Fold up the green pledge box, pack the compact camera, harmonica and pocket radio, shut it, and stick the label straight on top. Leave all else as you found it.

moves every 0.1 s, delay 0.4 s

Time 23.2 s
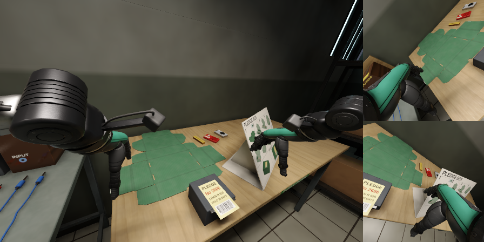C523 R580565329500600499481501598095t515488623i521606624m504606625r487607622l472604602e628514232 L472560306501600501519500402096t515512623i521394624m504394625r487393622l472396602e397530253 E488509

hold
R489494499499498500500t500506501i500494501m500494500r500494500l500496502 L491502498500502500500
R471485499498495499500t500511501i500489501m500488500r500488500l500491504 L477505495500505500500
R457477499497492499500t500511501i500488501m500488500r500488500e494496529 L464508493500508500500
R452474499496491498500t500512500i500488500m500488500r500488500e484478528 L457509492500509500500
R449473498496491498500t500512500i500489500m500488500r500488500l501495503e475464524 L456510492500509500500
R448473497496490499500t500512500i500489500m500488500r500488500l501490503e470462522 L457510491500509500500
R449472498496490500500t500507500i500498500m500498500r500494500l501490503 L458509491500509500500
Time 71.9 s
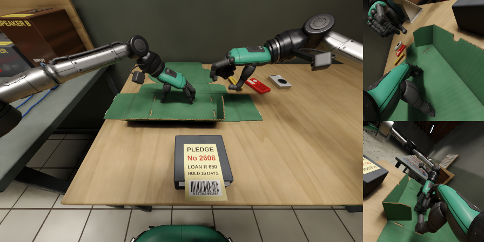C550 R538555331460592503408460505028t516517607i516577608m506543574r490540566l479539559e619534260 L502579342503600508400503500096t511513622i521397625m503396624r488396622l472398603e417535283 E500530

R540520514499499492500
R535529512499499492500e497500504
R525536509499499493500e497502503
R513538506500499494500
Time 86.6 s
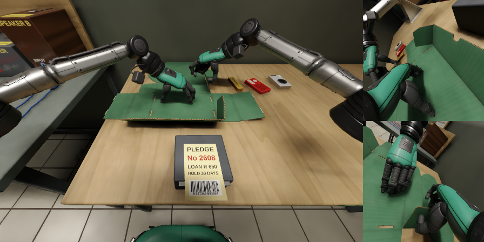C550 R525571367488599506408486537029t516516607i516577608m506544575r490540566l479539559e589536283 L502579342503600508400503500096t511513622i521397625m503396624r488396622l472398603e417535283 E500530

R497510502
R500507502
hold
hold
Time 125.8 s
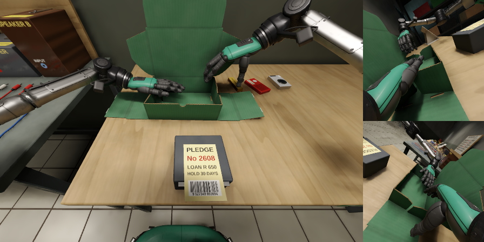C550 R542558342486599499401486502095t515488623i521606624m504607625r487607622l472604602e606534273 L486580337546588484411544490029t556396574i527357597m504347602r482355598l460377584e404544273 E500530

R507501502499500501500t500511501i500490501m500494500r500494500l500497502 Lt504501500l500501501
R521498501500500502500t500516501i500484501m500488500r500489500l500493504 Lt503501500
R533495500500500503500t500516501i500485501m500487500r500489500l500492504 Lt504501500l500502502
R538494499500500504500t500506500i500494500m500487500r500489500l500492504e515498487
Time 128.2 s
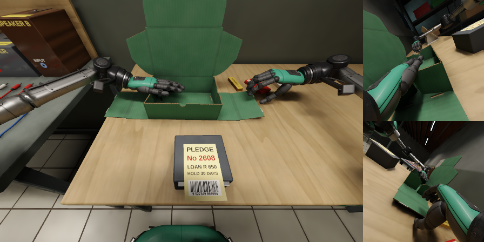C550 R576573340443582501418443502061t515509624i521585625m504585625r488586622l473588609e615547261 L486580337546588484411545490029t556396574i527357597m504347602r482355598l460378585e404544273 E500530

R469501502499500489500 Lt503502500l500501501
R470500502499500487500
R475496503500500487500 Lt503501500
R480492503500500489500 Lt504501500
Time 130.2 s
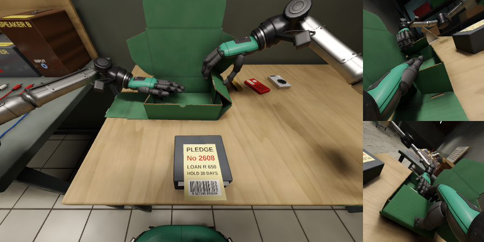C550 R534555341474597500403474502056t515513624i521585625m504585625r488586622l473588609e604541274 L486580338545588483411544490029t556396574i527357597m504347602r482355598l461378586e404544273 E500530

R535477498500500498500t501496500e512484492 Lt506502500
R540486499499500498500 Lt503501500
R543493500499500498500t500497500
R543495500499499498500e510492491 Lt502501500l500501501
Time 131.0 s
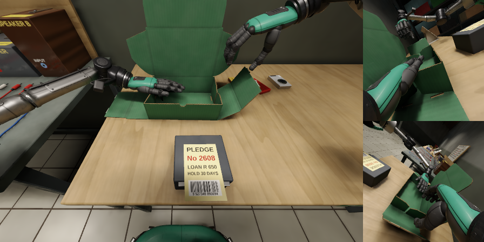C550 R552540338480598500402480502060t515510624i521585625m504585625r488586622l473588609e609533270 L486580337545588483411544490029t557396574i527357597m504347602r482355598l460377584e404544273 E500530

Ll500500501
R498501503
hold
Lt504502500l500501501
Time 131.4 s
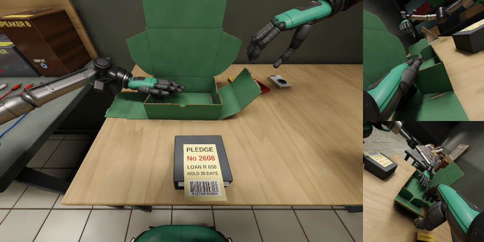C550 R567538337482598500402482502061t515509624i521585625m504585625r488586622l473588609e612530267 L486580337546588484411544490029t555396574i527357597m504347602r482355598l460377585e404544273 E500530

hold
R498501503
R497501503 Lt503501500
hold
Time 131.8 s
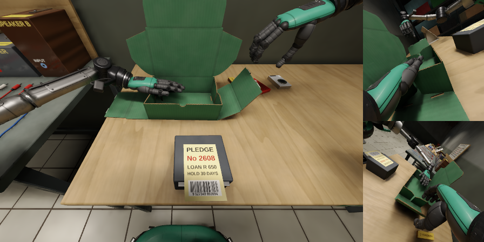C550 R568538337483599499401483502061t515509624i521585625m504585625r488586622l473588609e612530267 L486580337546588484411544490029t555396574i527357597m504347602r482355598l460377585e404544273 E500530

hold
Lt503502501
hold
hold
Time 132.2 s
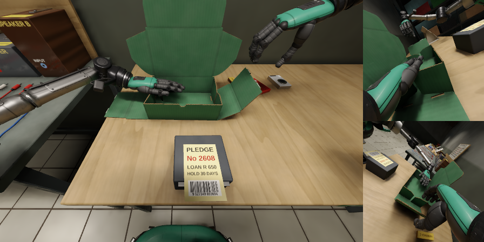C550 R567538337483599499401483502061t515509624i521585625m504585625r488586622l473588609e612530267 L486580337545588483411544490029t555396574i527357597m504347602r482355598l460377585e404544273 E500530

Re503493496
Re505486493 Lt503501500
Re504483495
Re503485495
Re503484494 Lt504502500l499500500
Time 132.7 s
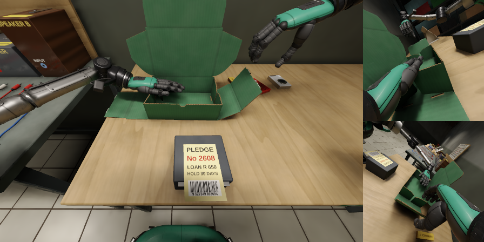C550 R567538337483599499401483502061t515509624i521585625m504585625r488586622l473588609e612530267 L486580337545588483411544490029t554396574i527357597m504347602r482355598l460377585e404544273 E500530

Re502482495
R499501503e501483495
Re500482495 Lt503501500
Re500483496 Ll500501500
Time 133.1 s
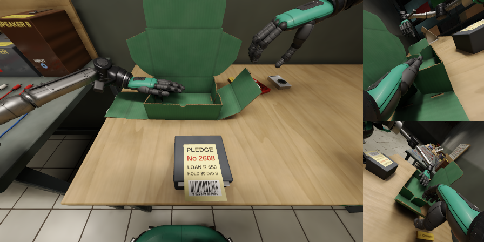C550 R567538337483599499401483502061t515509624i521585625m504585625r488586622l473588609e614524265 L486580338546588484411544490029t554396574i527357597m504347602r482355598l460377585e404544273 E500530

Re499484496 Lt502501500
Re498484496 Lt503502500e502506498
Re497484496 Lt503502500l501501501
hold
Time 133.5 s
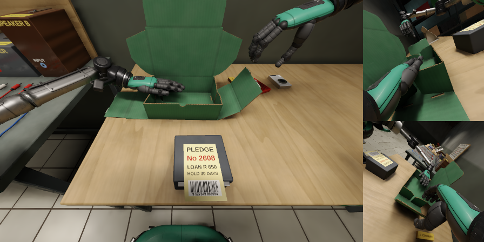C550 R568538337483599499401483502061t515509624i521585625m504585625r488586622l473588609e614516263 L486580337545588483411544490029t555396574i527357597m504347602r482355598l460377585e404544273 E500530

R498501503 Lt505502500l501501502
Ll500500501
Lt505502500l499501501
Lt503501500l499500501
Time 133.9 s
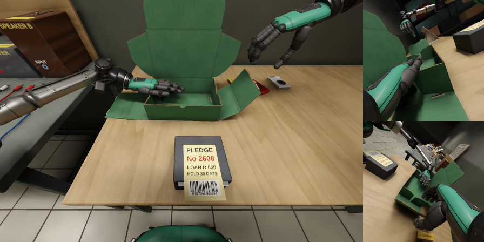C550 R568539337483599499401483502061t515509624i521585625m504585625r488586622l473588609e613510262 L486580338545587483411544489028t552395574i527357597m504347602r482355598l460378585e405544274 E500530

Lt502501500l499500500
R505502502500500499500 Lt501500500
R519503502501500498500e505507497 Lt501500500
R532506502501500497500e507512497 L498520497t501500500
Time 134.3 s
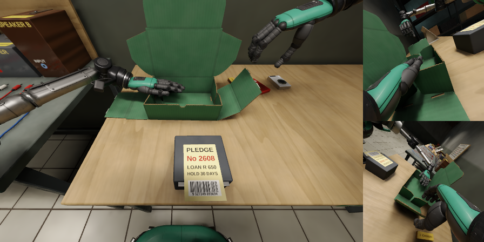C550 R567538337483599499401483502061t515509624i521585625m504585625r488586622l473588609e613509261 L486580338545588483411544490029t553396574i527357597m504347602r482355598l461378586e405544273 E500530

R538510503500500496500e505512499 Lt500500501l499498497
R534517503500500495500e504508499
R522528503499500495500e504508498 Ll499498496
R511535503499500495500 Ll499498496
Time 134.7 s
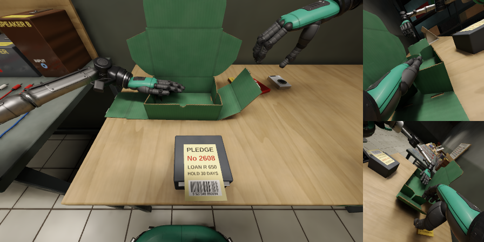C550 R573539337485599500401485501061t515509624i521585625m504585625r488586622l473588609e614510261 L486580338545588483411544490027t551394573i527357597m504347602r482355598l461379588e405544273 E500530

R503537503 Lt502501500l499498496
R497534502 Ll499498496
R490530502500500501500 Lt504502500l499498495
R484525502500500504500 Lt504502500l499498495
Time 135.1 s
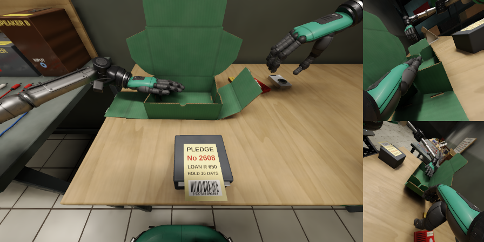C550 R585547337491600500400491502061t515509624i521585625m504585625r488586622l473588609e616514260 L486579337546588484411545490027t550394574i527357597m504347602r482355598l460379587e404544273 E500530

R479517503500500509500 Ll499498494
R478511503500500514500 Lt503501500l499497494
R478507502500500517500 Ll500498495
R478505502500501518500 Ll500499496
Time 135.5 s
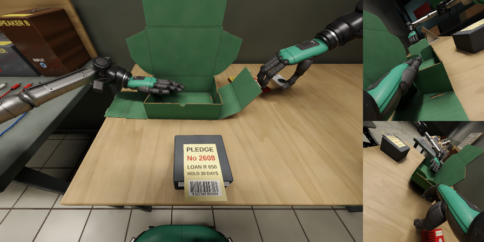C550 R583560337491600500400491501061t515509624i521585625m504585625r488586622l473588609e618519259 L486579337546587484411545490027t549394574i527357597m504347602r482355598l460377586e404544273 E500530

R478502502500501519500e502519500 Ll500500498
R477500502500500519500e501521500 Lt502501500l500500499
R476500502500500518500e500520500 Ll500500501
R474501503500500516500e498521502 Ll500501503
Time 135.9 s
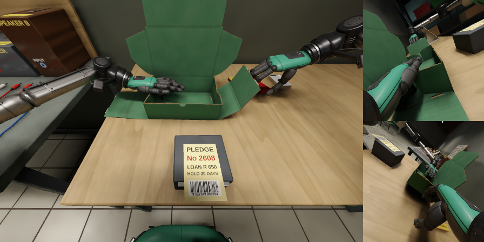C550 R573564337471596500404471501061t515509624i521585625m504585625r488586622l473588609e619524259 L486579337545587483411544490027t549394574i527357597m504347602r482355598l459374579e404544273 E500530

R471501503500500515500e497522501 Lt503501500
R470502502500500514500e496524502 Ll500501503
R469503502500500511500m500501500e495522503 Ll500501503
R468502503500501507500e494519503 Lt503500501
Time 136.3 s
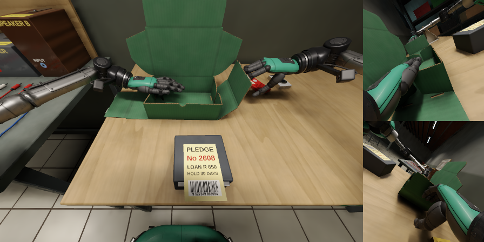C550 R563563337446584501416446501061t515509624i521585625m504585625r488586622l473588609e619532259 L486580337545587483411544490027t547394574i527357597m504347602r482355598l459374578e404544273 E500530

R467500502i500501500e494516504 Ll500502503
R469499502e493514505
R471500503499500500500e492512506 Lt502501500
R478501503i500502500e493509505 L499519498t504502500l500502503
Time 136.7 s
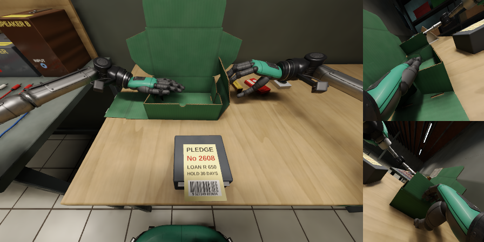C550 R550563338432573501427432501061t515508624i521585625m504586625r488586622l473588609e617541260 L486580337545587483411544490027t547394574i527357597m504347602r482355598l460375581e404544273 E500530

R487502502m500501501 Lt505503500
Ri501500500 L498520497l500502503
Ri500499500 Lt504501501l500502503
hold
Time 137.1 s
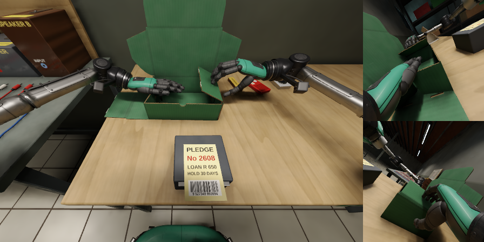C550 R538561338431572501428431501061t515508624i521586625m504585625r488586622l473588609e615547262 L486580338546587484411545490027t549394574i527357597m504347602r482355598l460376583e404544273 E500530

Lt502501500l500501501
Lt502501500l500503503
Rt500502500i500498500m500499501r500498500l500497500
R498504502500500495500t500508500i500492500m500493500r500493500l500492500 Ll500501501
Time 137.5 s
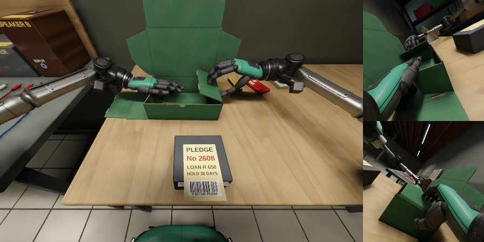C550 R536561338431572501428431501062t515508624i521586625m504586625r488586622l473588609e613549263 L486580338546588484411544490028t551395575i527357597m504347602r482355598l460377586e404544273 E500530

R496506502500500489500t500512500i500487500m500488500r500488500l500487500e498498504 Lt505502500
R495508502499499485500t500512500i500488500r500488500l499488500 Lt505502500l499500499
R495511502499499484500t500509500i500495500m500488499r500495500l500494500 Ll499499499
R497512503499500483500t500503499m500500499l500501500 Ll499499498
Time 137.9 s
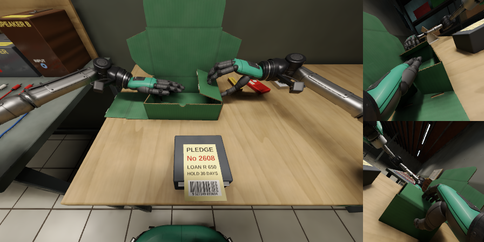C550 R536562338431572501428431501060t515509624i521584625m504586626r488585622l473586609e614549263 L486580338546587484411545490028t550394575i527357597m504347602r482355598l461379588e404544273 E500530

R497512502499500483500 Lt504501500
R497513502499500483500t500505499i500495499m500498499r500497500l500499500
R497514502499500483500m500496500r500495500l500495500 Ll500499500
R498514502500500484500r500499500 Lt505502500l500499499
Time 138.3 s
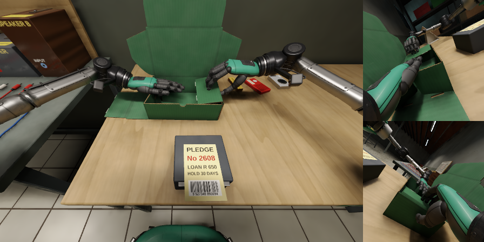C550 R535565338448585501415447501038t515522624i521575625m504576626r488574622l473574609e613546265 L486580338546587484411544490028t551395575i527357597m504347602r482355598l460378586e404544273 E500530

R499510502500500489500i500496500m500498500r500498500 Lt505503500l500500501
Rt500503500i500496500m500498500l500498500 Lt505503500l500503503
Rt500505499i500495500m500498500 Ll500501500
Rt501506499i500494500m500497500r500498499l500498500 Lt506502500l500502502
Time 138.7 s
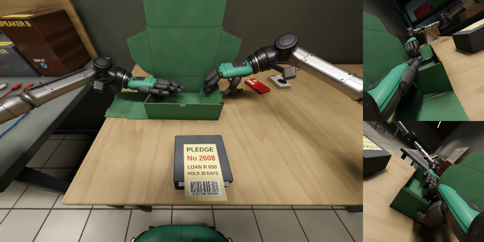C550 R536570338470595500405470501031t515526623i521572625m504574625r488571622l473572609e611542268 L486580337546587484411545490028t552395574i527357597m504347602r482355598l460376584e404544273 E500530

R499501502t501507499i500493499m500497500r500498499l500498500 Lt506502500l499500499
Rt501508499i500493499m500497500l500498500 L498520497l499500500
R498503502500500497500t501510497i500492498m500497499l500497500 Lt503501500
R498507502499500491500t500508498i500493499l500497500 Lt502501500
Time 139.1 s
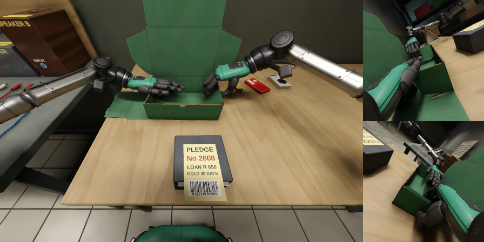C550 R536571338476597500403476501026t515529623i521570625m504572625r488570622l472570609e610540269 L486580338545587483411544489029t552396574i527357597m504347602r482355598l460378585e404544273 E500530

R497510501499499488500t500504499i500496499m500498500l500497500
R496510501499499490500t500500501i500498500m500500501 Lt500500499l500500501
Rt500498501i500499500r500501500
R498506502500500498500i500499500m500501500 Lt501500499
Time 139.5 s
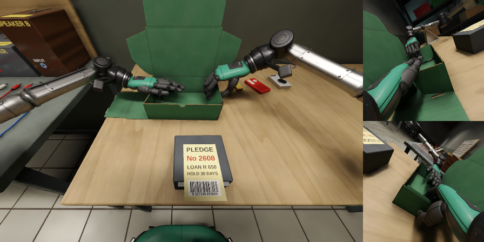C550 R536572338479598501402479502019t516532623i521566625m504568624r488569621l472567609e610540269 L486580337545588483411544490029t555396574i527357597m504347602r482355598l460377585e404544273 E500530

R499504502500500499500t501499500i500499500m500501500 Lt501500500l501502502
Ri499500500 Ll501503503
Rt500499500r500501501 Lt501500501
Lt501501501l500500499
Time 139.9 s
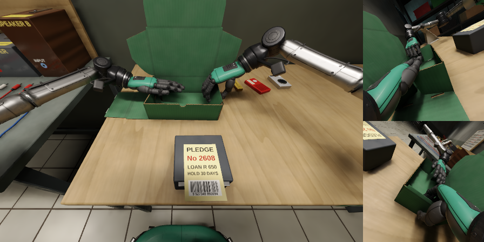C550 R536574338490600500400490501022t515530624i521566625m504568625r488569621l472565609e608538271 L486580337545587483411544490027t551394573i527357597m504347602r482355598l460376584e404544273 E500530

Ri500499500 Lt502501501l499499498
Rt500502500i501498500r500499500 Lt502502501
R501505503500500499500t501515496i500490498m500496499r500497499 Lt504502501l499501501
R501508502500500498500t503527490i500484495m500493498r500495499 Ll500500501
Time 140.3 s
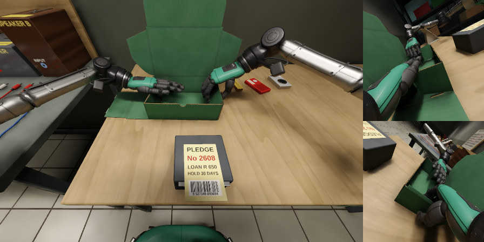C550 R536574338491600500400491501024t515528624i520567625m504568625r488570622l472565609e608538271 L486580337546587484411544490027t550394573i527357597m504347602r482355598l461379587e404544273 E500530

R501507502i499484495m500493498
R501505502t502524491i499484495m500493498r500497499l500499500
R501504502499500503500t502523491i499483495r500497499 Lt504502500l499500500
R502503502499500507500t503523491i500482494m500493498l500498500
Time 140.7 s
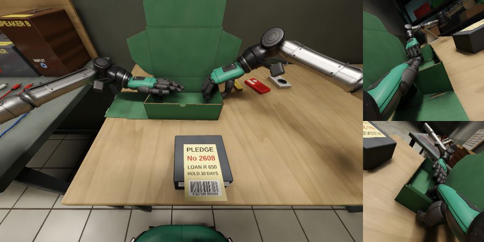C550 R536575338492600500400492501019t516532623i521566625m504567624r488569621l472565609e608538271 L486580337546587484411545490027t548394574i527357597m504347602r482355598l460378585e404544273 E500530

R503502502500500510500t503524489i500481493m501491497l500498500
R503501503500500511500t503525489i499479492m501490497r500497500l501498500 Lt504501500
R503500502500500512500 Ll500501501
R503499502500501512500t503525489i499478492m500490496r501496499l501496499
